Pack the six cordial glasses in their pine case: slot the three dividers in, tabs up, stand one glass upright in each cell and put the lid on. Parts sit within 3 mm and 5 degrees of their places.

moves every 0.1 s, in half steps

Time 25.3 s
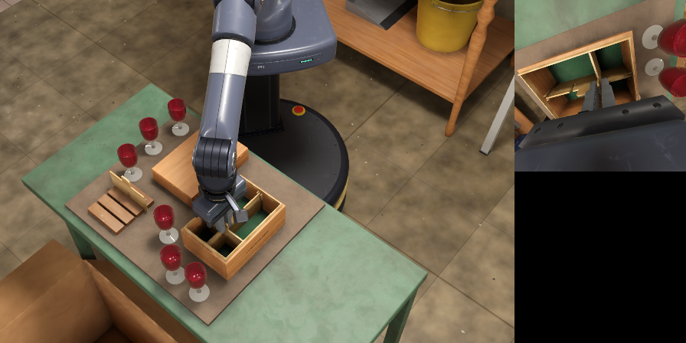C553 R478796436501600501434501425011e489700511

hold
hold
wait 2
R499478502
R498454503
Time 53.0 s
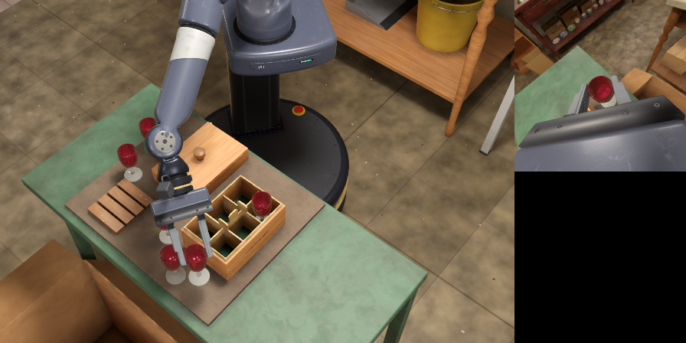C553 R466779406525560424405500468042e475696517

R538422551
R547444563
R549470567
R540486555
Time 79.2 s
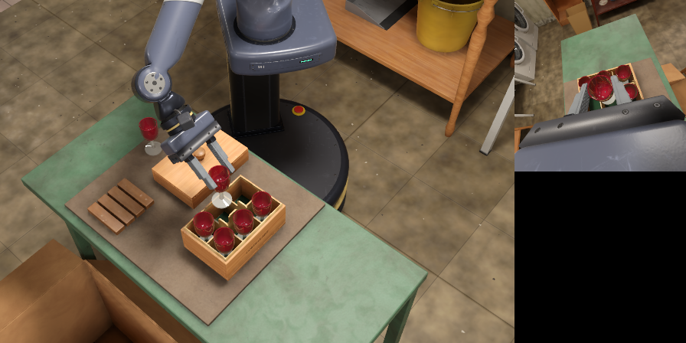C553 R479767445555568452433501425041e475677535

R499516502
R499534502498498499500
R499552502
R501562503
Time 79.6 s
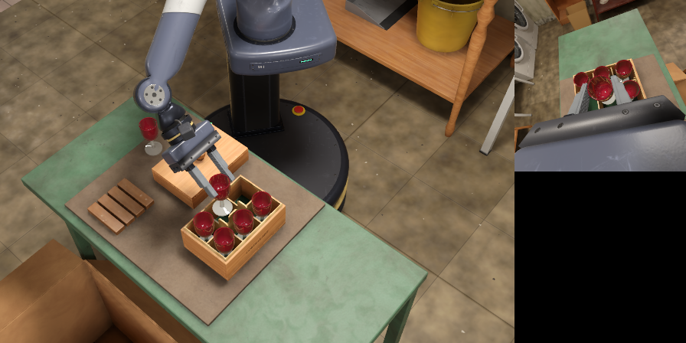C553 R478776445556567452434501425041e473680532

R501566503
R501564503
R499548502
R500532500
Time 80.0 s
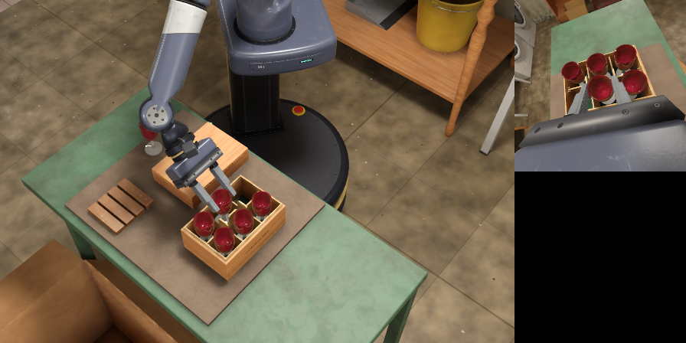C553 R478788445556567452434501425041e471687526

R500524500
R501520503
R501510503
R501502503500500500510
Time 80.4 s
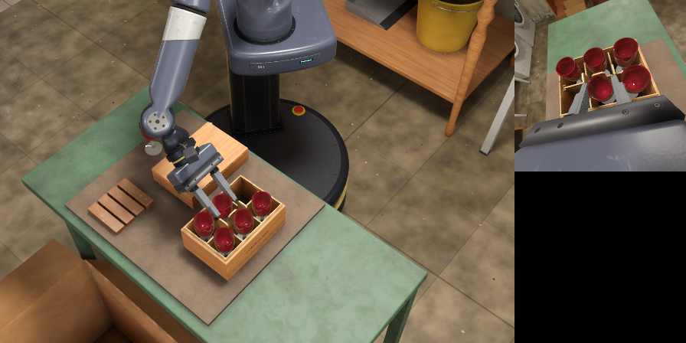C553 R478792445556567452434500425041e470689525

R501500503500500500508
hold
hold
R500498500
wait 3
R499478502
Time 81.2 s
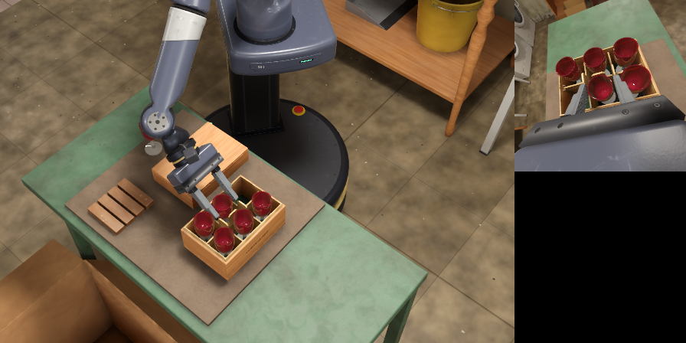C553 R478792445556567452434501425049e470689524

R498458503500502500500
R491446511500514500500
R484446521500526500509
R467460541500532500500
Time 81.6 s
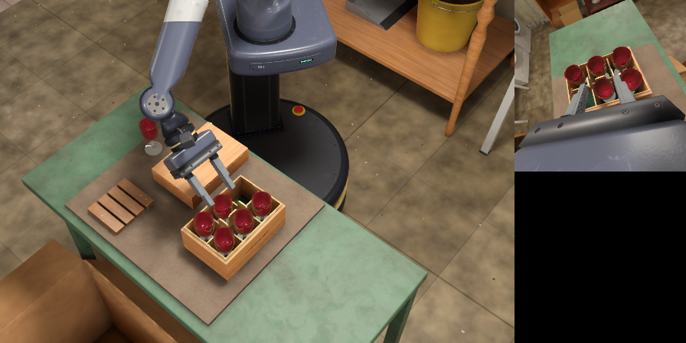C553 R477783446552567448429501430049e472681531

R452478560500534500500
R442492573500534500500
R442498578502534501500
R441500579502534501500
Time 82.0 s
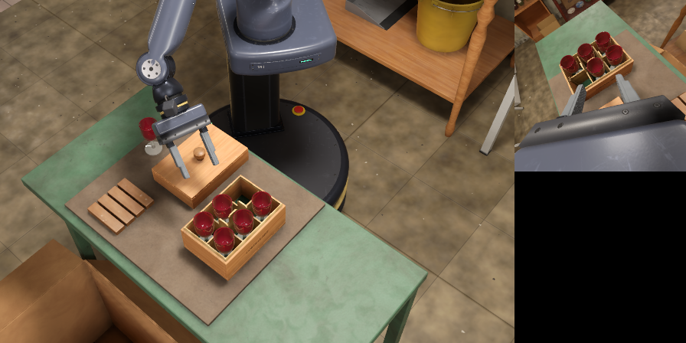C553 R466779460537567436413501451058e472672544

R442500578500532500500
R440500577500534500500
R439500578502534501500
R439500580502534501500
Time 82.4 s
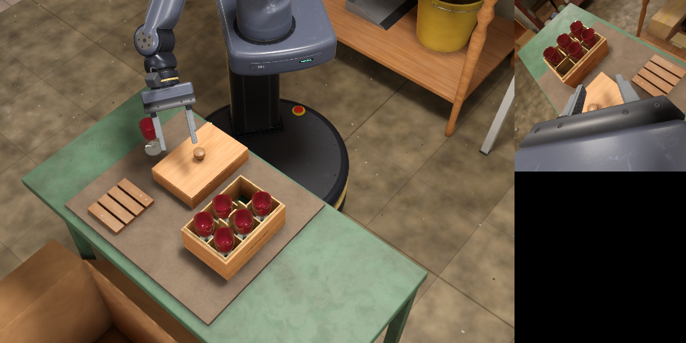C553 R453779477519568429403501475058e470667555

R438500582502534501500
R439500580502534501500
R442502578500534500500
R447512569500534500500
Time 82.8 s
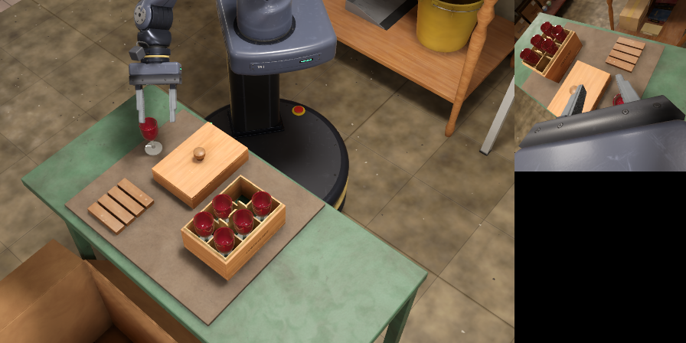C553 R439779495500568427400501500058e469664564

R459522552502530501500
R473528531502522501500
R488528514501516503500
R495518504
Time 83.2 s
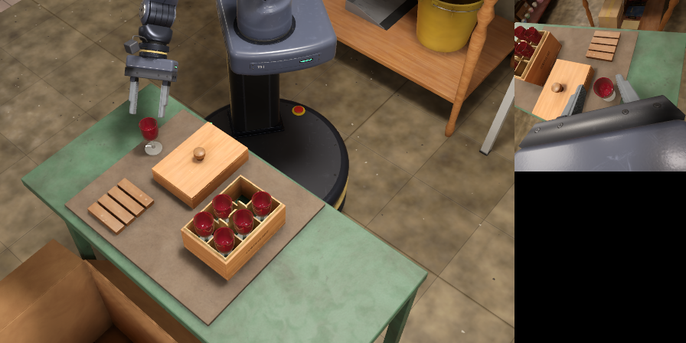C553 R432785505485568429402500521058e465665564

R500506500500502500500
hold
hold
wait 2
R503498499
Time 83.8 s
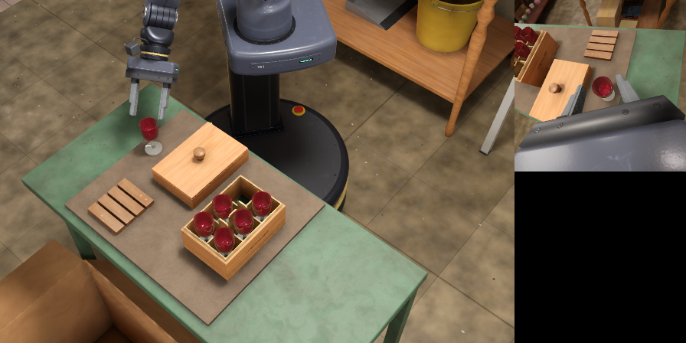C553 R431785505484568429403500522058e465666564

R504498498
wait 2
R500500500
hold
R499506497
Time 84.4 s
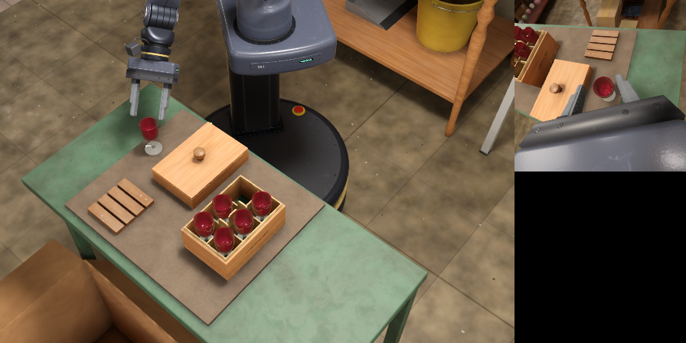C553 R432785505484568429403500522058e465666564

R497518494
R496526491500502500500
R498526492
R499524493
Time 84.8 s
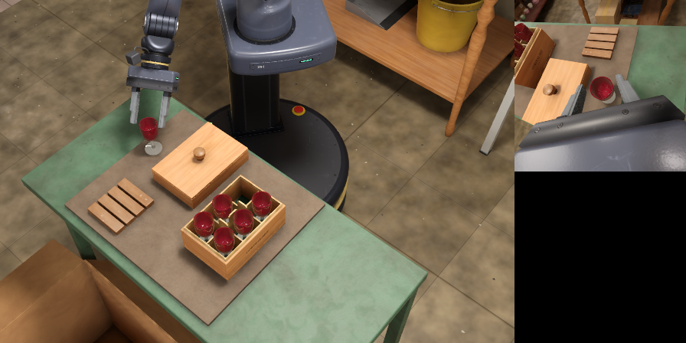C553 R431791503484568429403500523058e461669560

R498522495
R500516496
hold
R500500500
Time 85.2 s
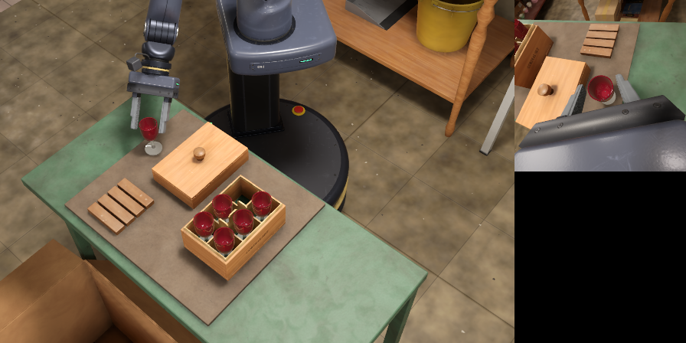C553 R431794502483568429403500523058e458672557

hold
R500498500500500500460
R502498501500500500460
R502500501500500500460
R500500500500500500460
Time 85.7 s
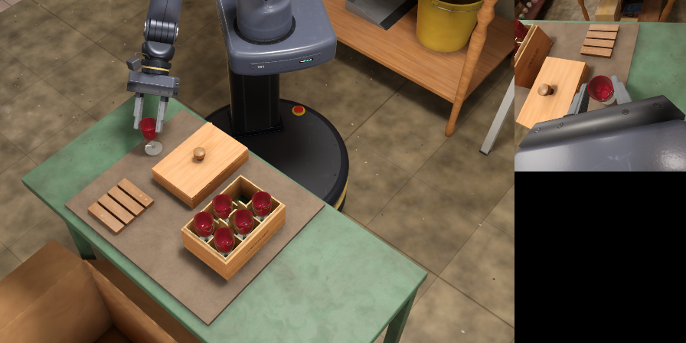C553 R431794502483568429403500523042e458672557

R500500500500500500490
R500500500500500500490
R500500500500500500490
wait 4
R500480500499498502500
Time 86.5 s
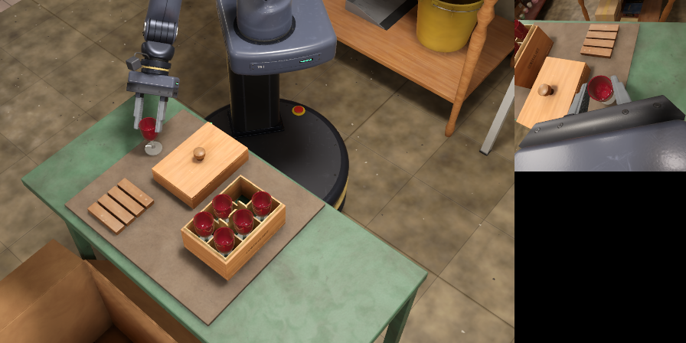C553 R431794502484568429403501523041e458672557

R503454499500496500500
R510428494500492500500
R521414484500488500500
R537416471500486500500
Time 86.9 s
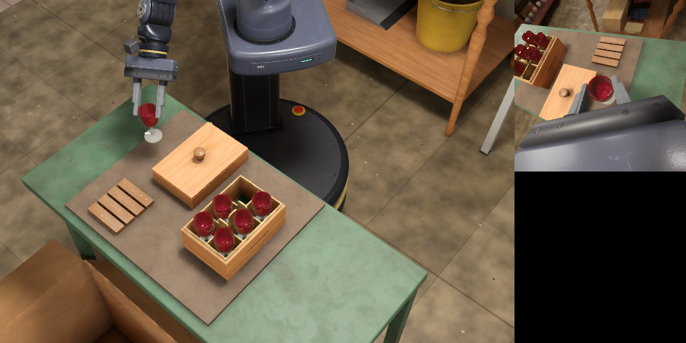C553 R434777499488568428401500516041e470663565

R554426457500484500500
R568446444500484500500
R578468436500484500500
R582484432499486497500
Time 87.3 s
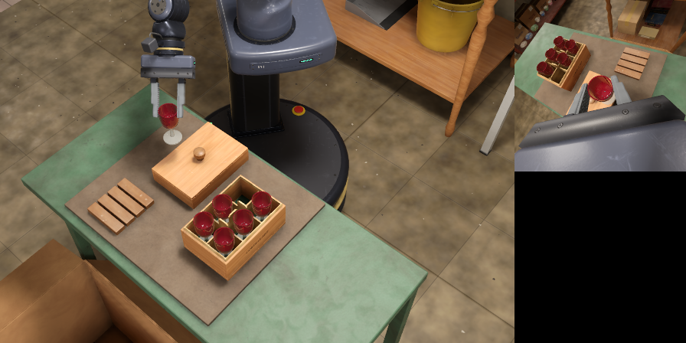C553 R450767486497569427400500504041e483659568

R582494432499488497500
R582498432500488500500
R582500432500488500500
R583500430498486499500
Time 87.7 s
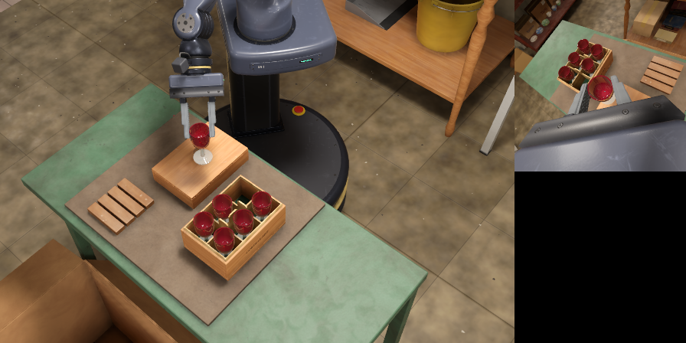C553 R465767473502569428400500497041e487660562

R581498433498486499500
R578498436498488499500
R568498444501490498500
R552500456501492498500
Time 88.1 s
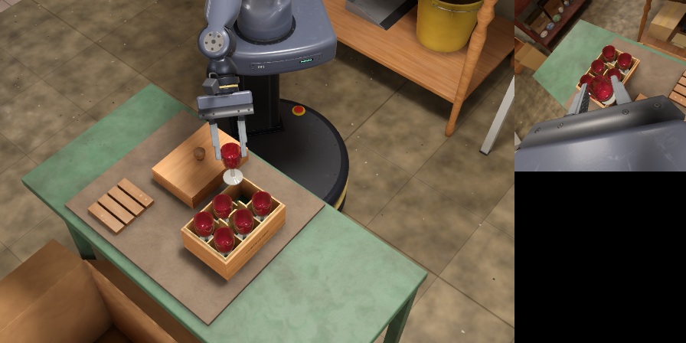C553 R484767458510569428401501487041e491662554

R532498472498496499500
R517498487498498499500
hold
hold
hold
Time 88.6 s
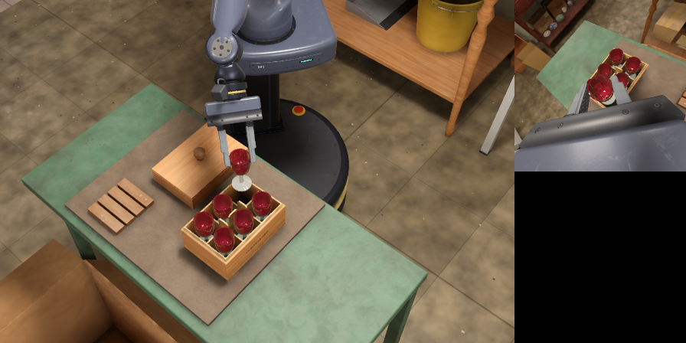C553 R487767455511568428401501485041e492663552

R499498502
R499500502
R497514501
R496532502
R496550502497500501500
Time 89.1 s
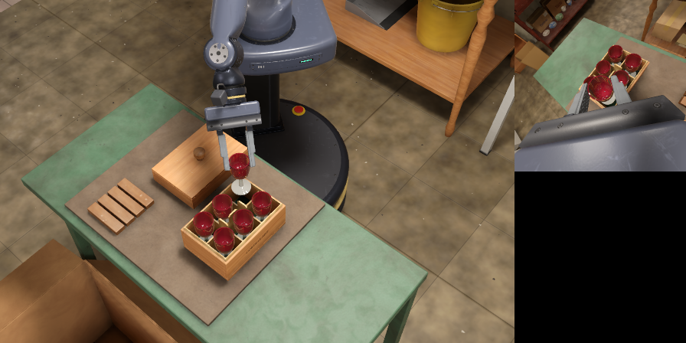C553 R487772455511568428401501485041e492664549

R497562501
R497566501
R499560502
R499548502
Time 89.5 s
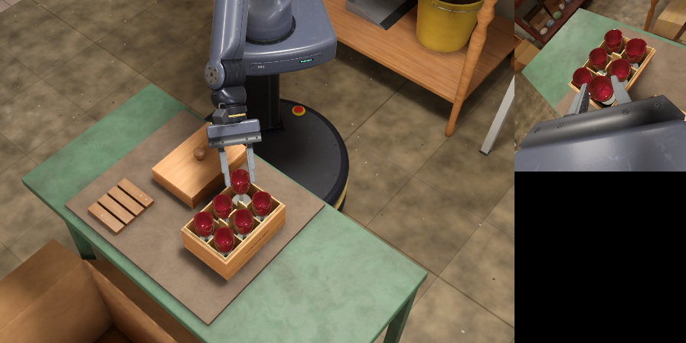C553 R486786455511568427401501485041e489671538

R500536500
R500526500
R501518503
R501508503
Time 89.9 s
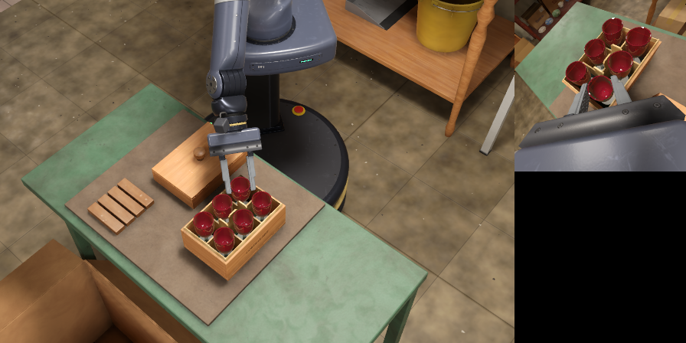C553 R487791455511568427401501485041e488675533

R499502502500500500510
R499500502500500500508
hold
hold
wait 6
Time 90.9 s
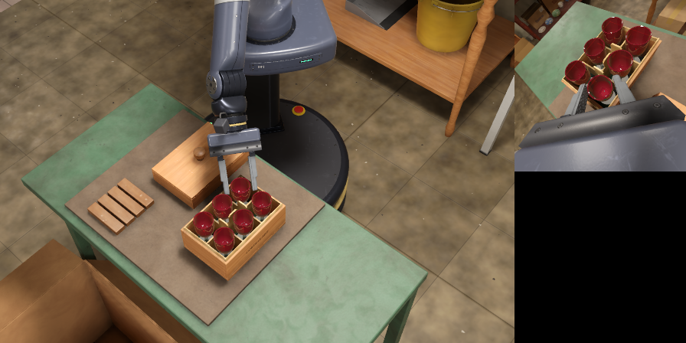C553 R486792455511568427401501485049e488675533

R501478503
R497456505500498500500
R491438516500496500500
R479432529500494500497
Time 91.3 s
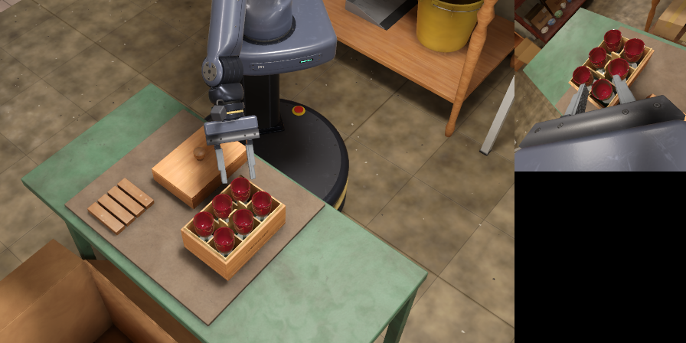C553 R485782457513568428401501483049e488670540

R461450552500492500500
R446476571502492501500
R441494579502494501500
R440500581500494500500
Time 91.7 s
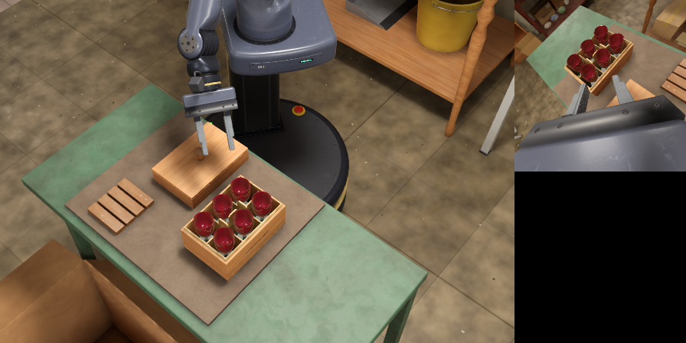C553 R473777473516568429402500478046e484664552

R439508578500492500500
R441520575500492500500
R457542560500492500500
R471560539500494500500
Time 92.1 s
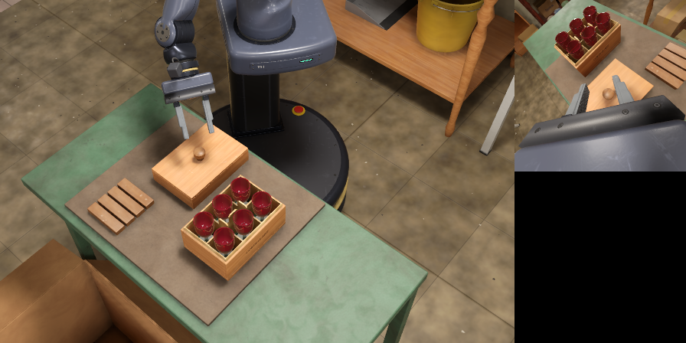C553 R463783487520568429404500472046e474665556

R485556519502496501500
R493542508502496501500
R499520502
hold
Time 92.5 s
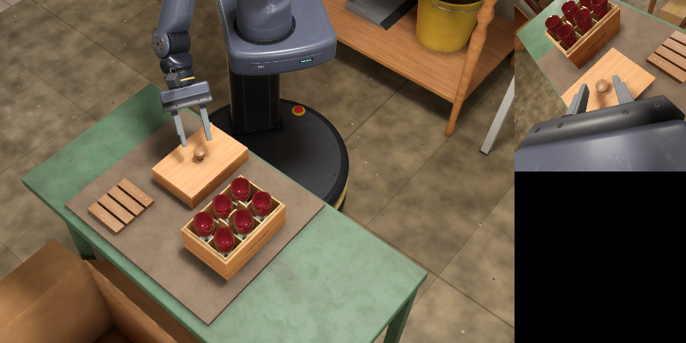C553 R461791489522568430405500470046e467670551

hold
hold
R503512495
R505526487
R505532487
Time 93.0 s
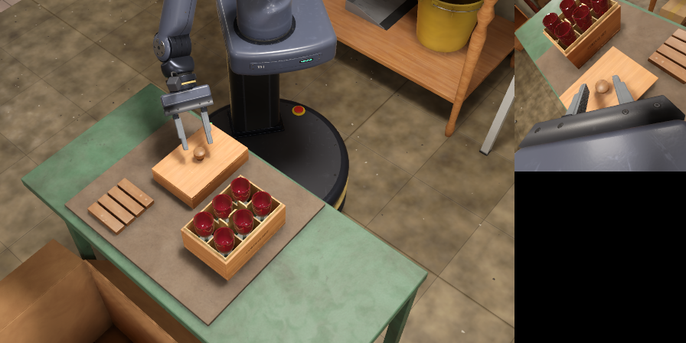C553 R462793487522569431405500470046e465673548

R504532489
R502528492
R503522495
R501512498
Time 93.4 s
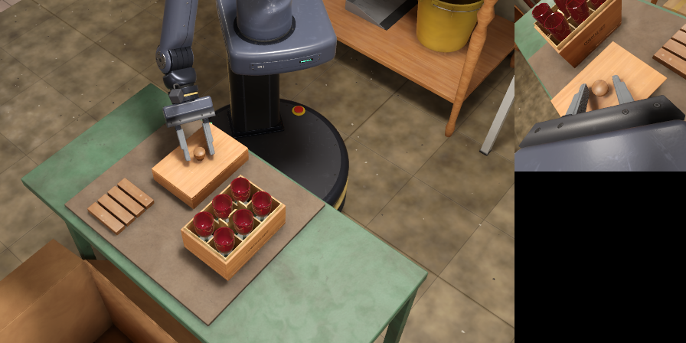C553 R462799485522569431405500470046e463677542

hold
hold
R500498500500502500460
R502498501500502500460
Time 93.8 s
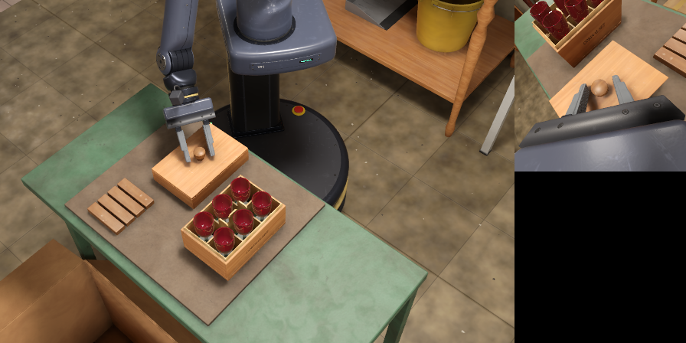C553 R462800485522569431405500470046e462678542

R502500501499500502460
R500500500499498502464
hold
hold
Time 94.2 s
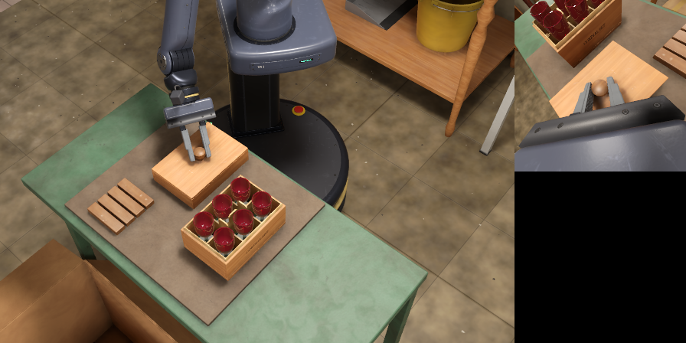C553 R462800485521568430405499470027e462678542

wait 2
R502480501
R501458498
R503434495
R506420490
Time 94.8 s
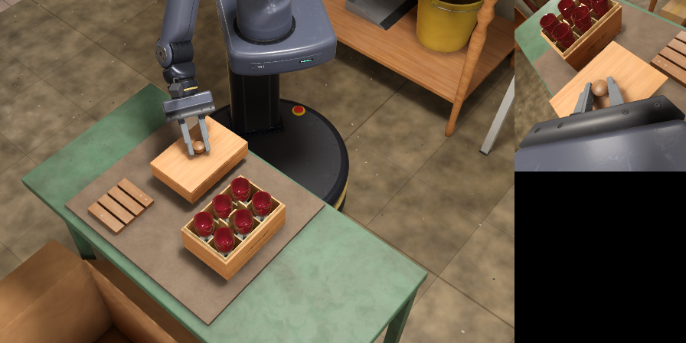C553 R463792484521568430405499470027e467672547

R514414476
R521416459
R526430441
R532446428
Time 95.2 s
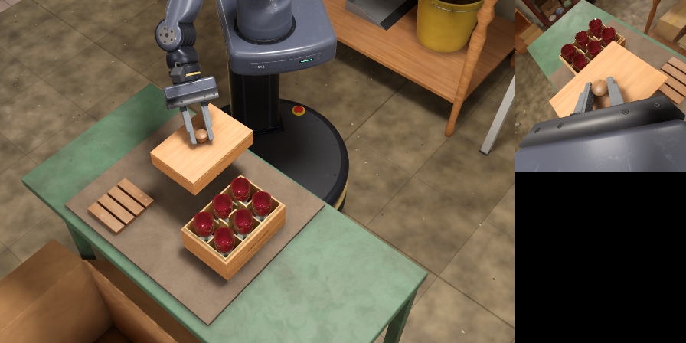C553 R466776478521569430405499470027e479664556

R537466418
R540480413
R540492413
R540500413
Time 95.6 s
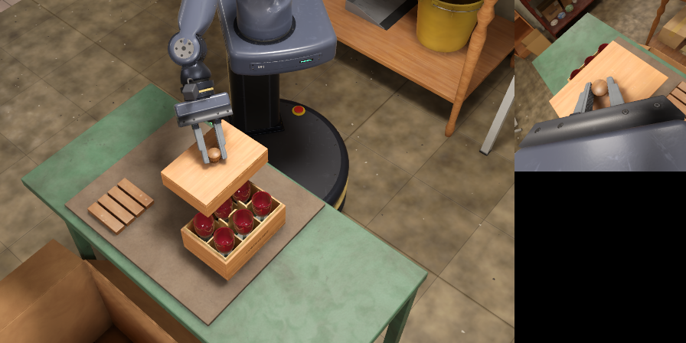C553 R475770457521569430405499470027e484666549

R537504418
R532506426
R523510447
R512512470
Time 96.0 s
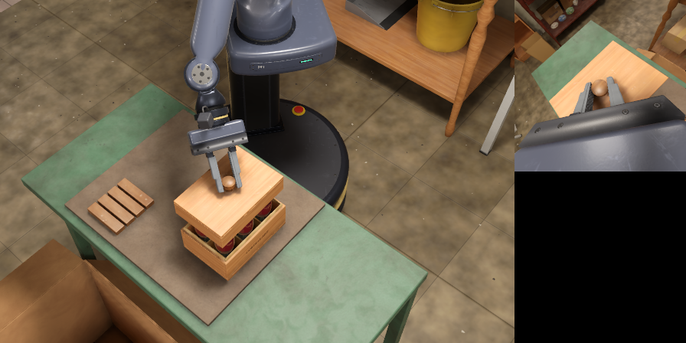C553 R482772441521568430405499470027e486671539

R504508489
hold
hold
hold
hold
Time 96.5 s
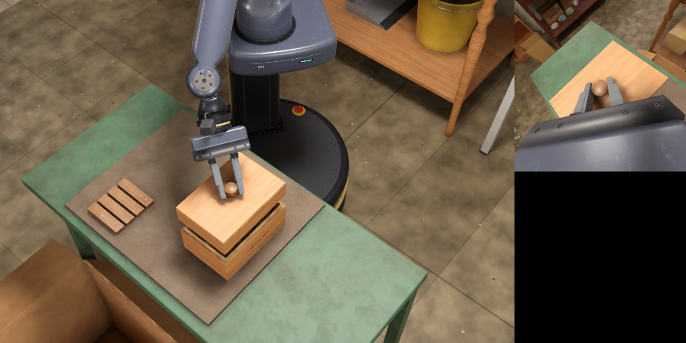C553 R483773439521568430405499470027e486672537

R500506500503500499500
R501514498504500500500
R500520496505500503500
R500524496505500503500
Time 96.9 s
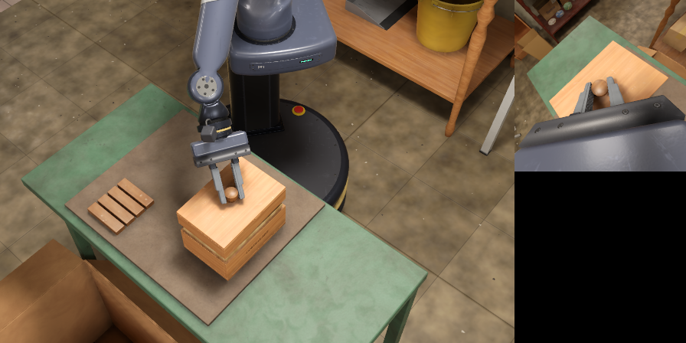C553 R483776438521570432405499470027e486674535

R501522498
R501516503
R499510506
R500508509
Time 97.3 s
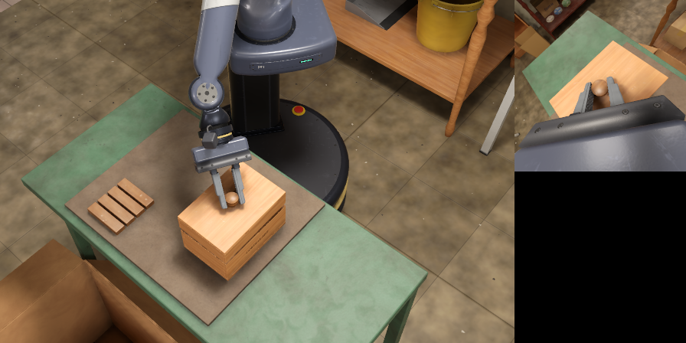C553 R483780438520571433405499470027e486675533

R501506507498500499500
R500506504495500497500
R498510503495500497500
R499510502494500499500
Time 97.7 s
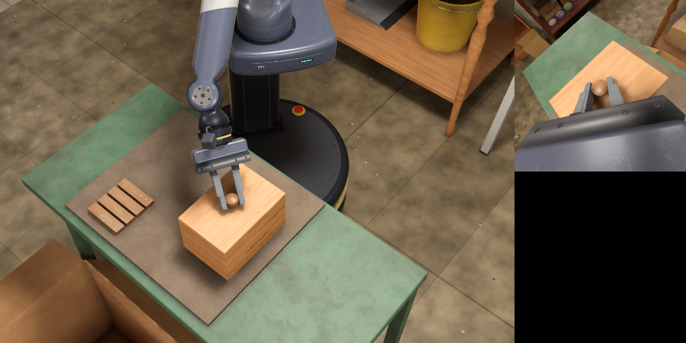C553 R483782439521569431404500470027e485676532

hold
hold
R499502502
hold
R499502502500500500525
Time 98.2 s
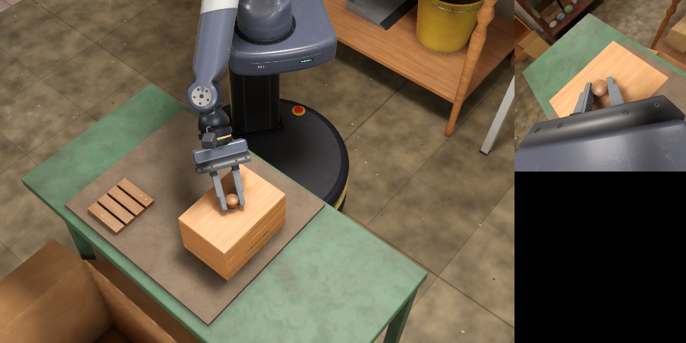C553 R483783439521568430404499470028e485677532

hold
hold
hold
hold
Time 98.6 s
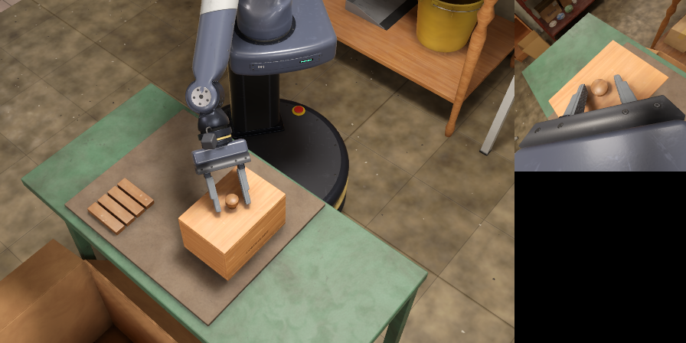C553 R483783439521568430404499470052e485677532

hold
R501498503
R500486509
R496470516
R492452523
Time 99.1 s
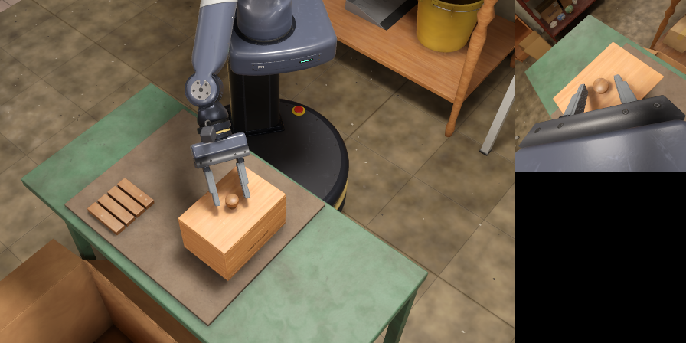C553 R482779441521568430404499470052e485675534

R489440531
R489432540
R489430544
R488438541
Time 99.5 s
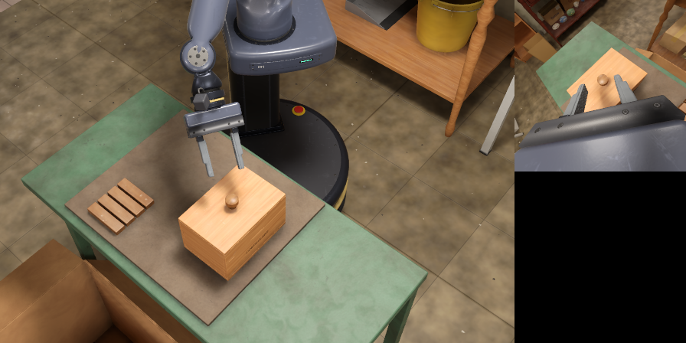C553 R480764450521568430404499471052e487666547

R488448537
R491462527
R494474519
R498488508
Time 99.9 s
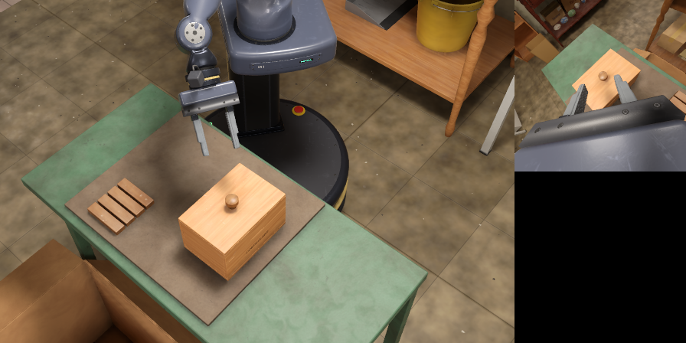C553 R478757455521568430404499471052e488662556

hold
hold
hold
R499498502
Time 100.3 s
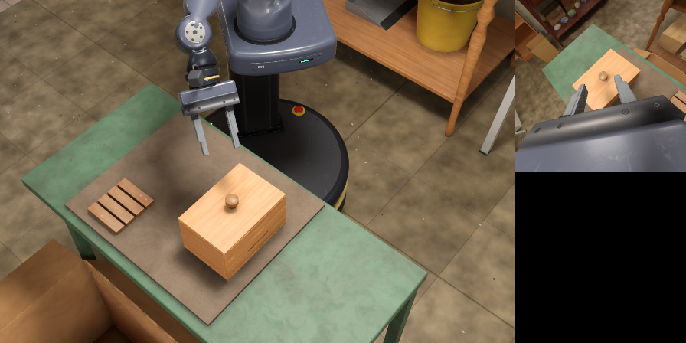C553 R478757455521568430404499470052e488662556

hold
hold
hold
hold
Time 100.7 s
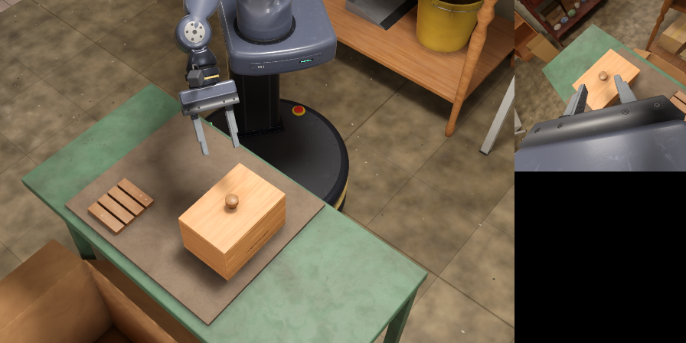C553 R478757455521568430404499470052e488662557

done
